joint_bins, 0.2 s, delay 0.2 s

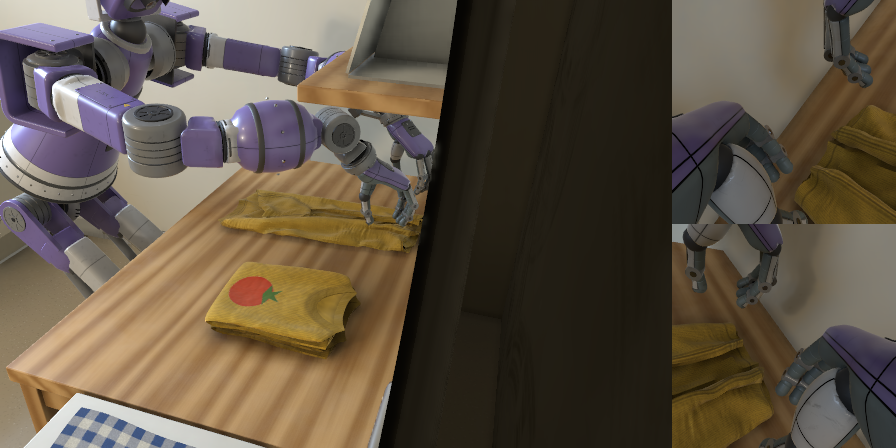R joints 117 28 -85 68 81 -51 8, 693 -77 84, 1 4 -100, 84 54 3, 41, tips 15 18 124, 21 74 125, 4 75 125, -12 75 122. L joints 112 24 -75 64 67 -58 13, 713 82 86, 4 1 -100, -89 45 -3, 36, tips 15 -21 124, 21 -72 125, 4 -73 125, -13 -72 122. Torso joints 324. Base. Camera 866 -1010 592, -24 84 -49, 96 29 3

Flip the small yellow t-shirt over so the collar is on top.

126 118 127 116 121 129 150 96 127 120 130 128 132 129 128 129 129 128 128 128 124 123 130 121 122 129 151 96 128 128 128 128 128 128 128 128 128 128 128 128 128 128 128 128
